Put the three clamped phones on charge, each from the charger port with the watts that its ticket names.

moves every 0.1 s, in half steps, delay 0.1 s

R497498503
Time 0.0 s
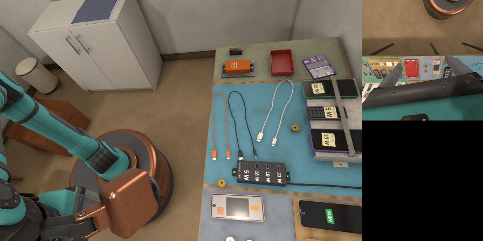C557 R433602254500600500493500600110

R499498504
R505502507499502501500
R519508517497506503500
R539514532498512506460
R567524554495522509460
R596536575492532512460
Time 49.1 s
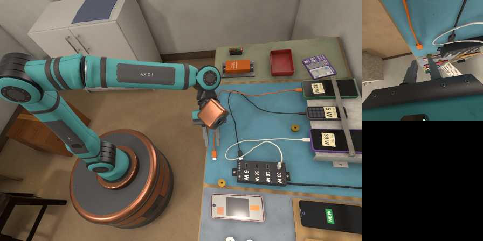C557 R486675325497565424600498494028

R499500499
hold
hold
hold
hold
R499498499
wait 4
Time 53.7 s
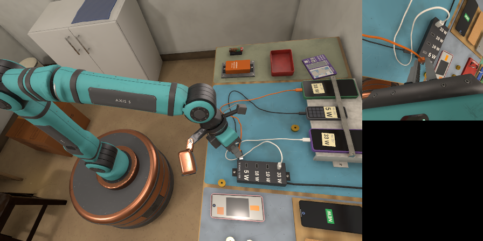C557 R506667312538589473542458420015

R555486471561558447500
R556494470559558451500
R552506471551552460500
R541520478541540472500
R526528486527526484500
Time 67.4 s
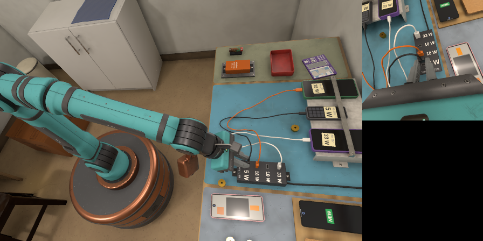C557 R512670306564577490485500401015

hold
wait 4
R496498502
R495502503
R493508505501500499500
R493514507
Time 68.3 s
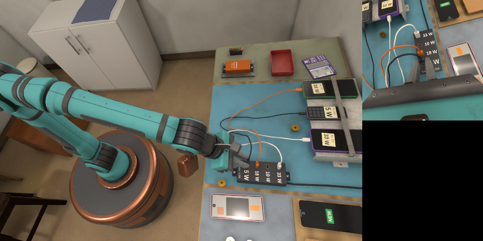C557 R512670306564577490485500401015

R493520507
R495524506
R495524503
R496522502
R497518500
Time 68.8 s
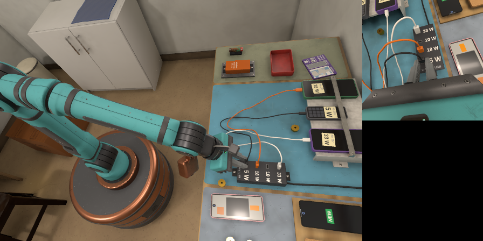C557 R511675307564576490485500401015

R499514501
R499512501500500500500
hold
hold
hold
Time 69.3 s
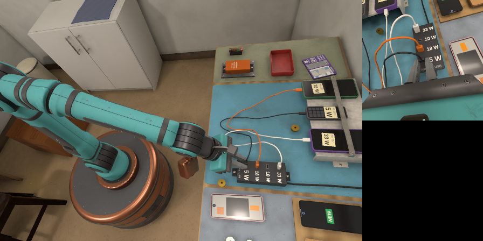C557 R511676307565575490485500401015

R500512500
R500516500
R500520500
R501522501
R503522500
hold
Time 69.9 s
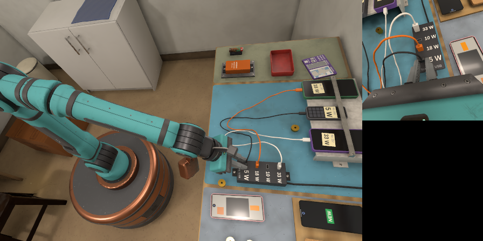C557 R511678307566575490485500401015

R500508500
R500502500
R500498500
R499494501
hold
hold
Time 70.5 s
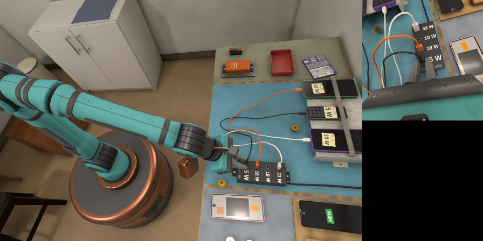C557 R511678307564576490485500401015

hold
R499494501499500499513
hold
hold
hold
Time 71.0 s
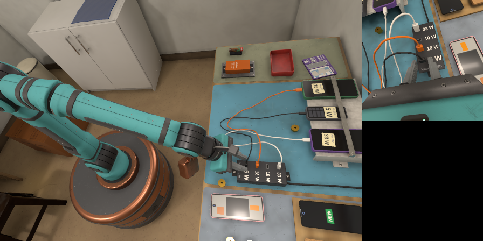C557 R511677307564576490485500401028

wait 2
R494492500
R487486502
R475466504
R459446507500500500532
R441414509
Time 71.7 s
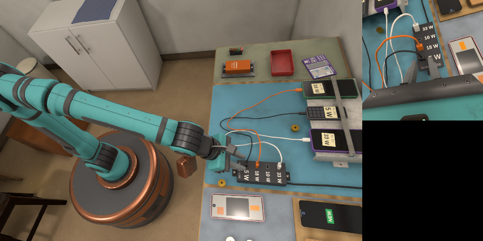C557 R509675307564576490485500401028

R426390511
R417372515
R416370513
R424384513
R437404511
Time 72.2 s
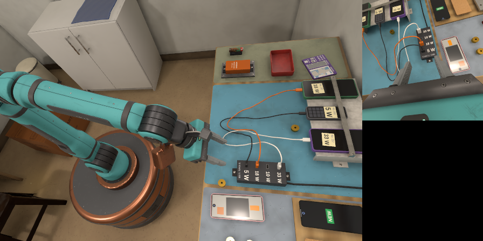C557 R495655309564576490485500401060

R455432508
R472456504
R485476502
hold
hold
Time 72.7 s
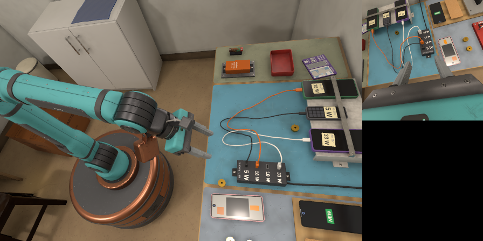C557 R486641311564576490485500401060

hold
hold
hold
hold
hold
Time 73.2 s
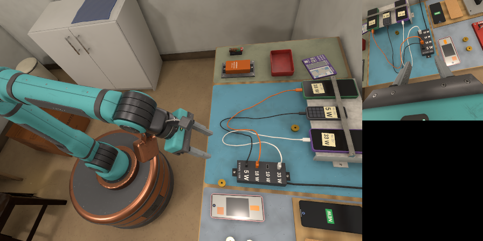C557 R486641311564576490485500401060

hold
hold
